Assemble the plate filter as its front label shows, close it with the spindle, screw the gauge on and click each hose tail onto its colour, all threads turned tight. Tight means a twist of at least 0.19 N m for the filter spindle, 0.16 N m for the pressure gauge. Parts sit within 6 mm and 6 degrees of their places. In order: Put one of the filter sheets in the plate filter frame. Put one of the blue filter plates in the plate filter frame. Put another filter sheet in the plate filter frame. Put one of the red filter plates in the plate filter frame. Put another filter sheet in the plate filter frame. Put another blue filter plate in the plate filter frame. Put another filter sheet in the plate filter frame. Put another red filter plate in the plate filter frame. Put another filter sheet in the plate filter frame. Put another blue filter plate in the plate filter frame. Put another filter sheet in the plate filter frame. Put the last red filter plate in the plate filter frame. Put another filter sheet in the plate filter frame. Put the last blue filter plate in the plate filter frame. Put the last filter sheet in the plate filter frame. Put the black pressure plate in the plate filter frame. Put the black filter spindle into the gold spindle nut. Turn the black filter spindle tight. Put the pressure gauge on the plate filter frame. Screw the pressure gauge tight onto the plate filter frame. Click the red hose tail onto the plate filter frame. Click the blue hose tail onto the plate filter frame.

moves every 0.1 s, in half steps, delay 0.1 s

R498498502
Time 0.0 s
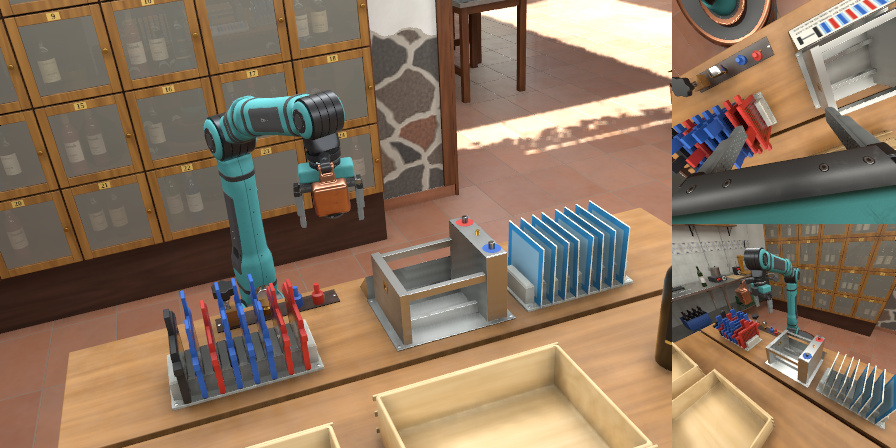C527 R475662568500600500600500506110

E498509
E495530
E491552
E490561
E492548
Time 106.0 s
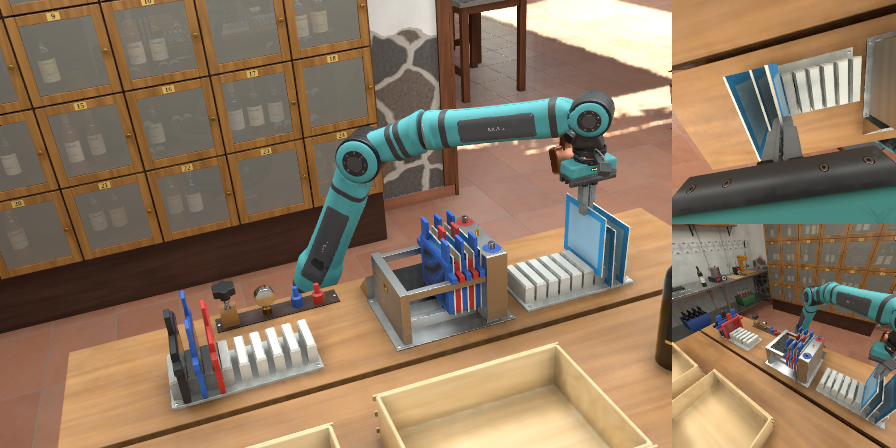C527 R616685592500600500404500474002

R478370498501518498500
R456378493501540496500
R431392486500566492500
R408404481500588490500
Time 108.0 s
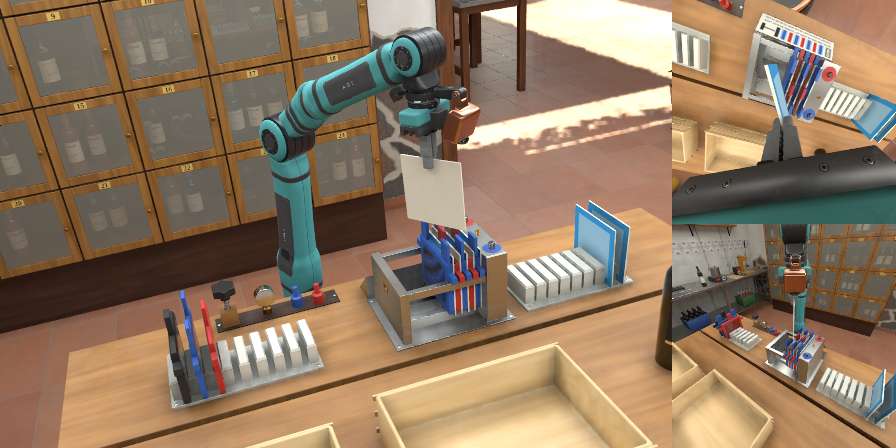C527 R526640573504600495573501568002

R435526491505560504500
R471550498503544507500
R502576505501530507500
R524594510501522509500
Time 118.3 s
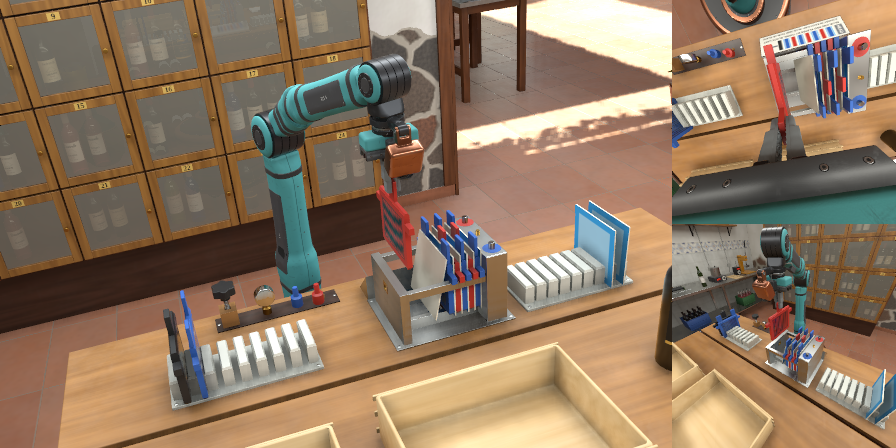C527 R510650570499600500596501526008

R527524509
hold
hold
hold
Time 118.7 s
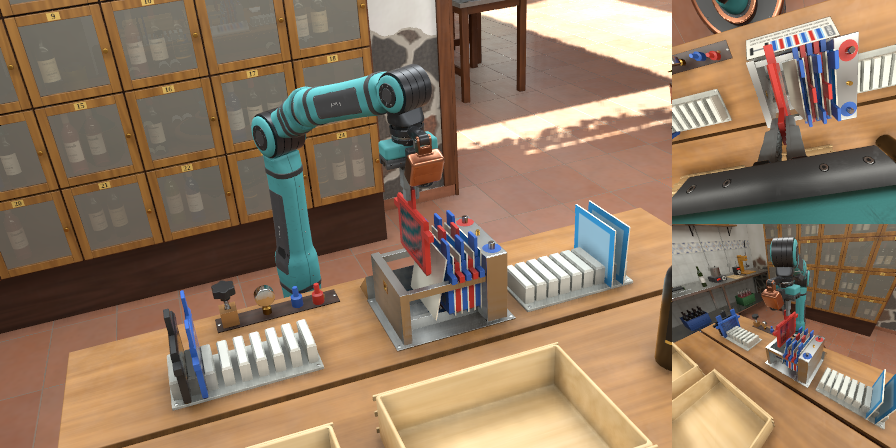C527 R518656572500600500596500526008

hold
hold
R495498503
hold
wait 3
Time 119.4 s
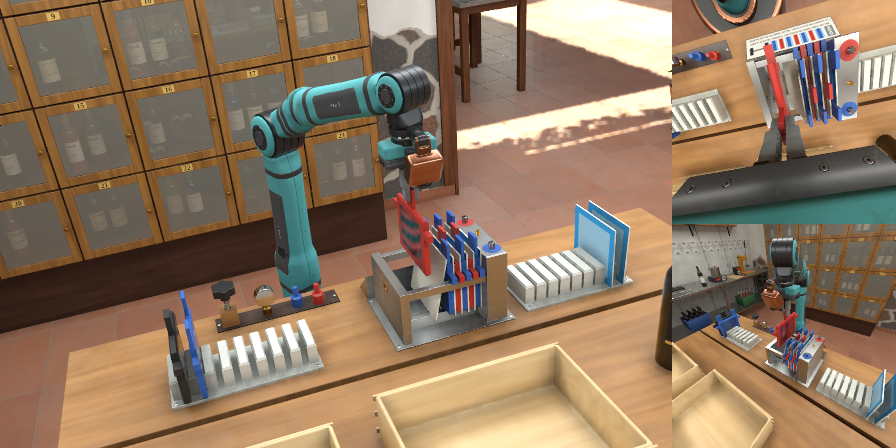C527 R517656572500600500596500526008

R496514501
R496534501
R496560501
R498574501
R498592501
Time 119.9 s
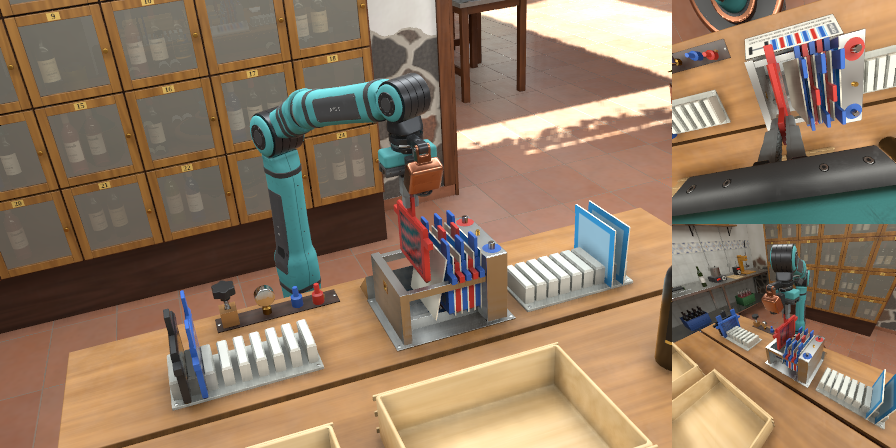C527 R517662572500600500596500526008

R499598504
R501588504
R507568506
R519538507
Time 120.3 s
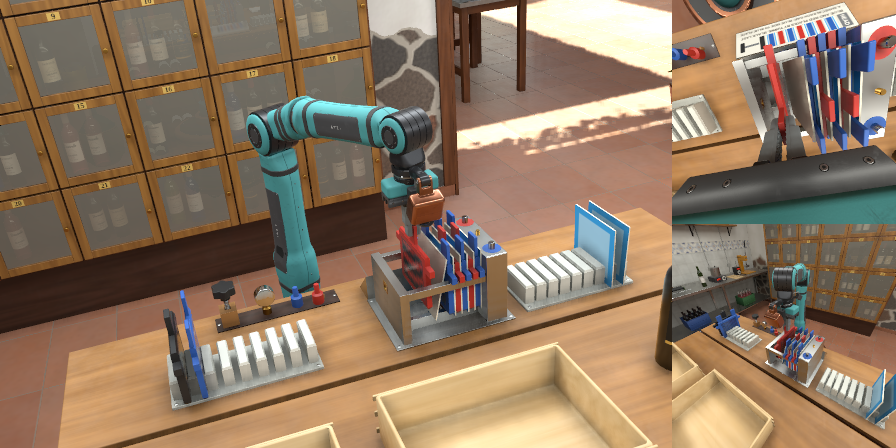C527 R517679572500600500596500526008

R530516510
R536502512
R534498511
R523498508
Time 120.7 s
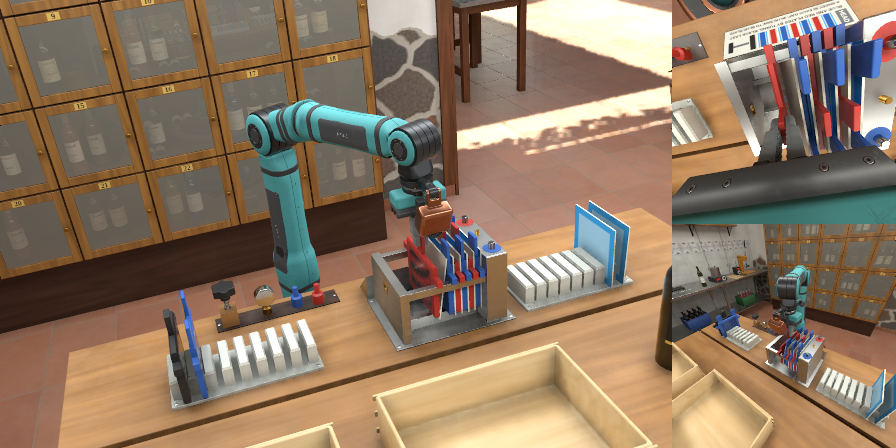C527 R521684573500600500596500526008

hold
hold
hold
R497498503501500498512
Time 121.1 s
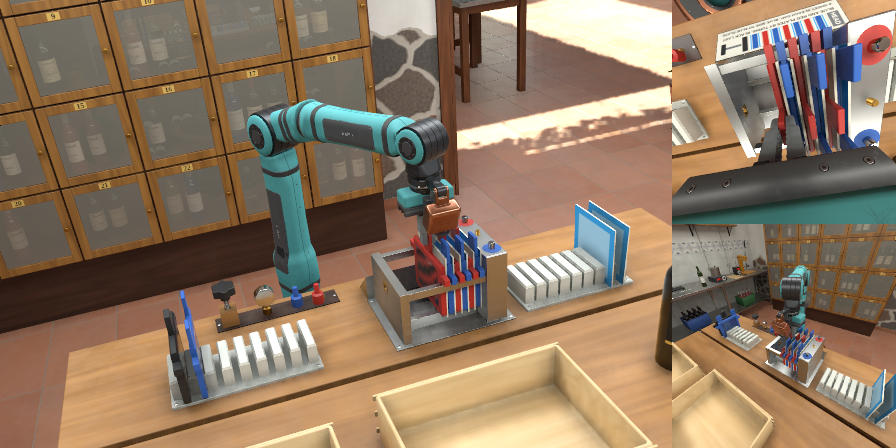C527 R525685574500600500596500526008

hold
hold
hold
R499494502
R498478501
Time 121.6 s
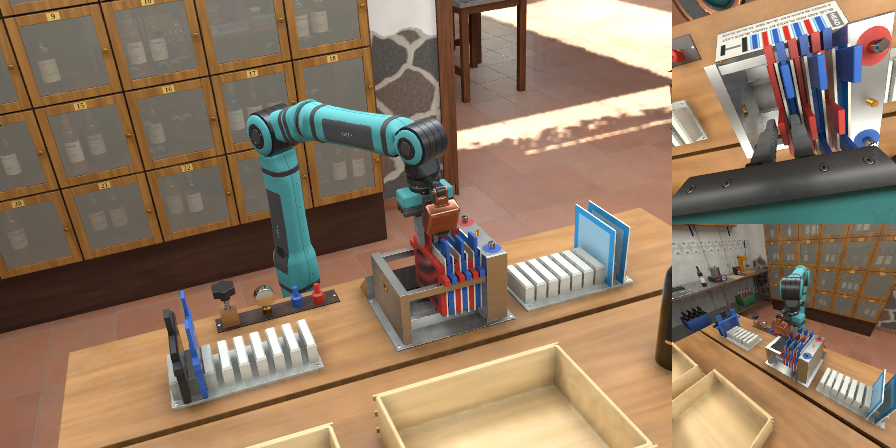C527 R525685574500600500596500526020

R499460502
R505442503
R517438507
R542450511
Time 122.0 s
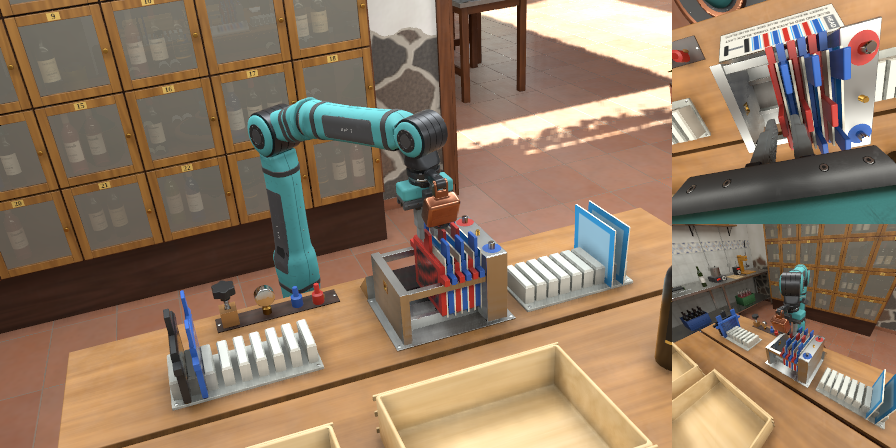C527 R525680574500600500596500526020

R568472516
R596492522
R613500526
R623500529500500500500
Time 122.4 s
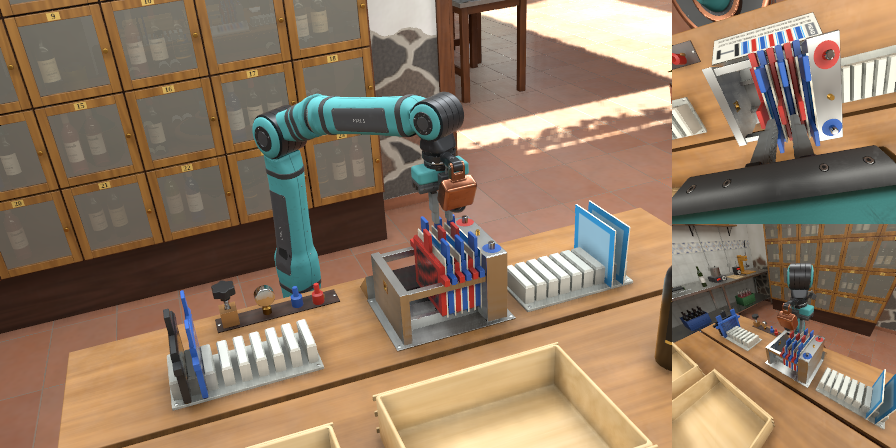C527 R534673576500600500596500526020

R625502530
R625502528
R625502528
R625500528
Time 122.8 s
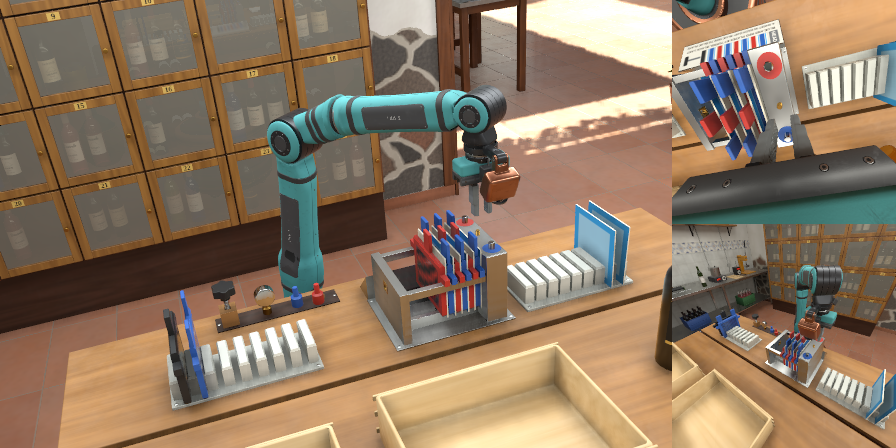C527 R558674581499600500596501526020

R625502530
R623502529
R623502529
R623500529
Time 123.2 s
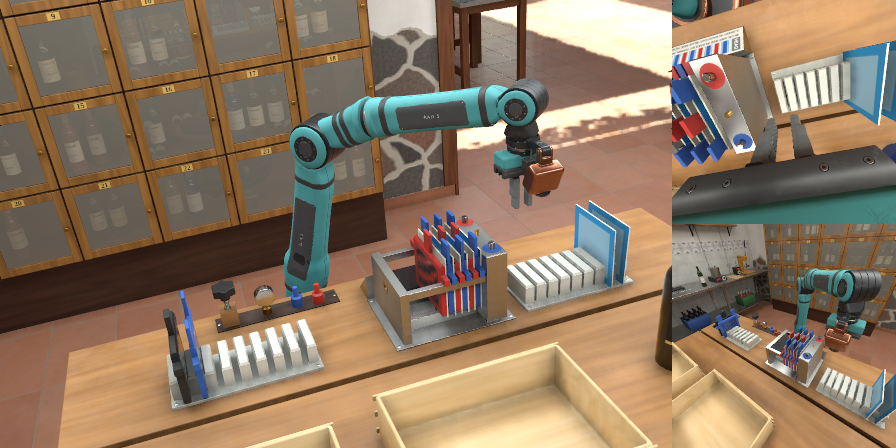C527 R581674586500600500596500526020

R623500527
R623502527
R621504527
R609512525
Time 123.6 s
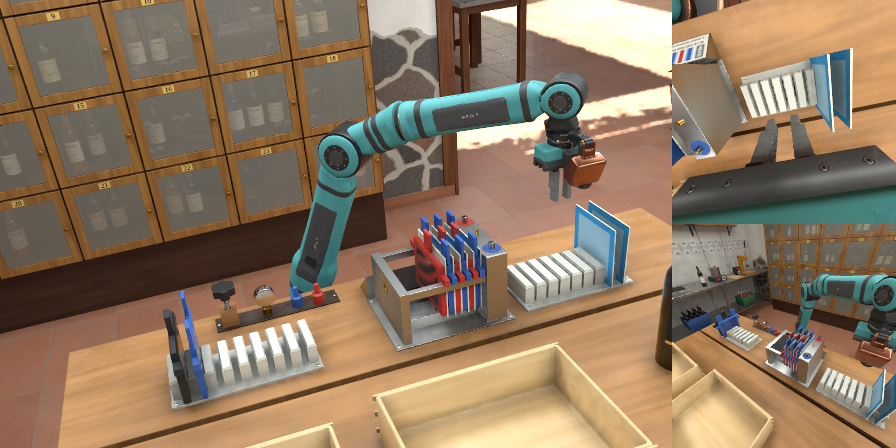C527 R604675590500600500596500526020

R591526523
R560550516
R534568511
R511574505
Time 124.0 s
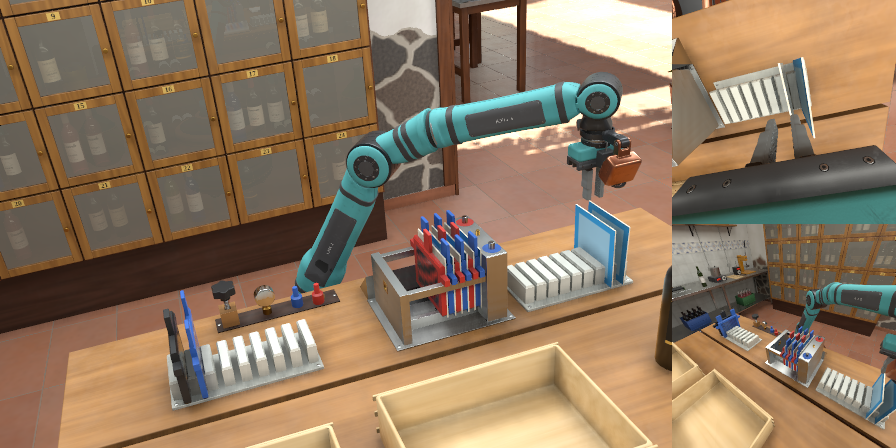C527 R622680594500600500596500526020

R501566502
R498554501
R498542501
R499526502
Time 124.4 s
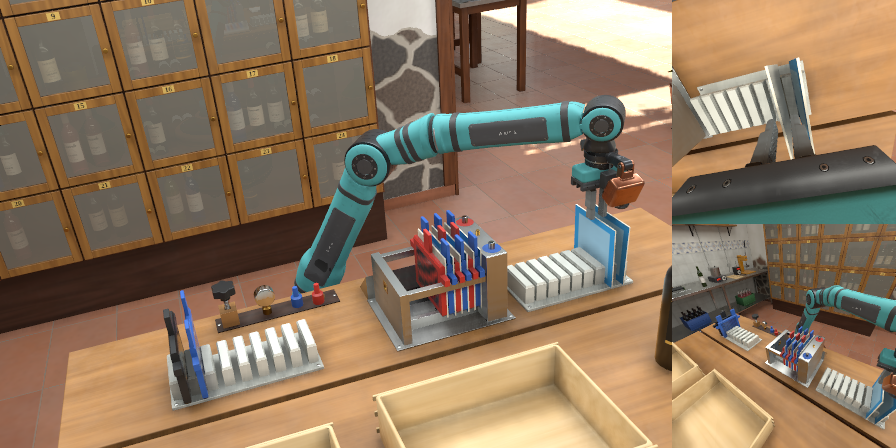C527 R623691595500600500596500526020

hold
hold
hold
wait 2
R498496501500500500480
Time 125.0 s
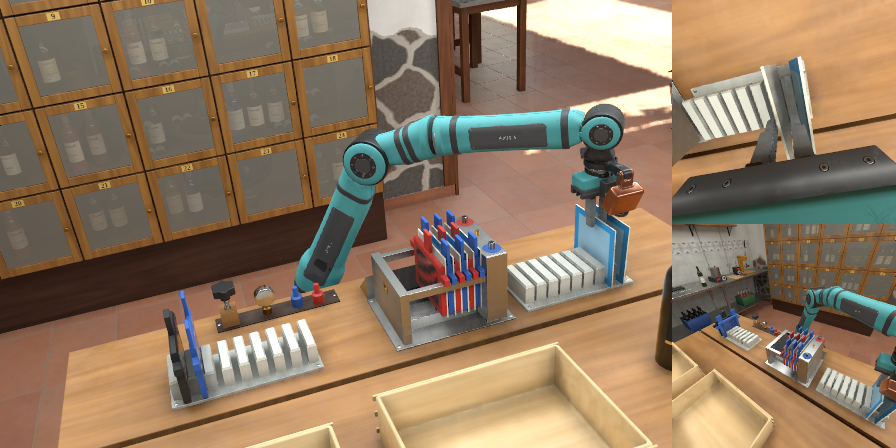C527 R623696595500600500596500526020

hold
hold
hold
R497486503
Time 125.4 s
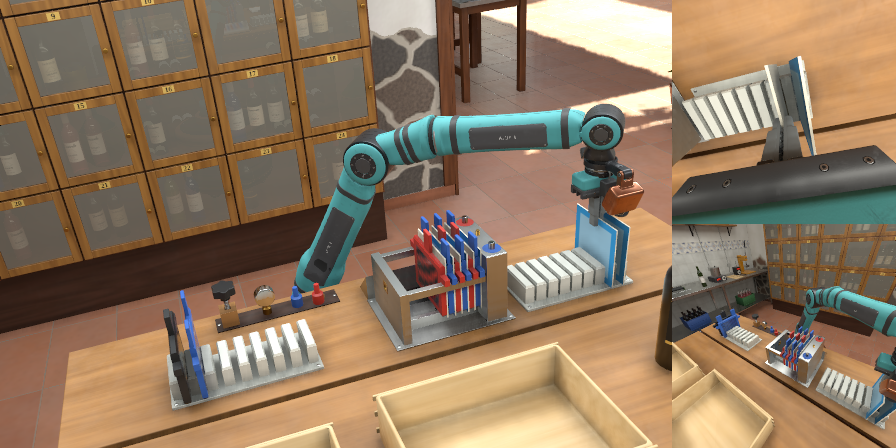C527 R623696594500600500596500526002

R497468503
R498438501
R498408501
R496384501
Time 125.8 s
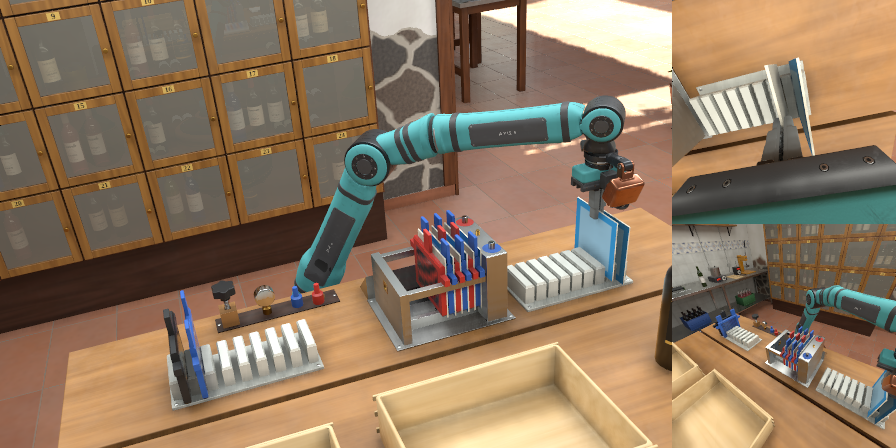C527 R623690595500600500596500526002

R493372502
R478372498499500498500
R455380492
R424396484497500495500
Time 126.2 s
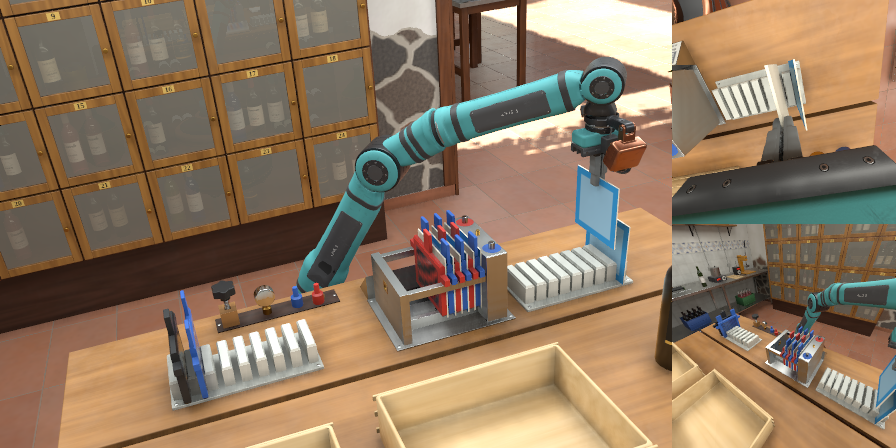C527 R622668594501600500596499526002

R402414480495500495500
R390428477494500492500
R386434478494500492500
R385438475494500492500
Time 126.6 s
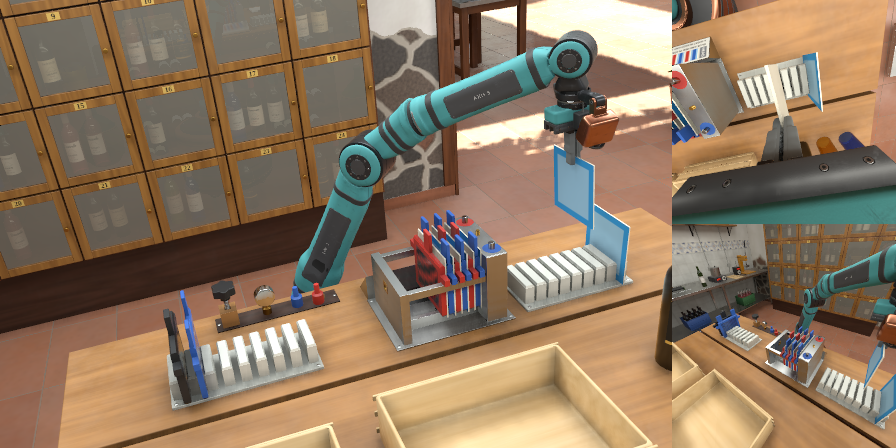C527 R605653590505600497596496526002

R385438475494500492500
R383444474
R378454475497500497500
R374468474
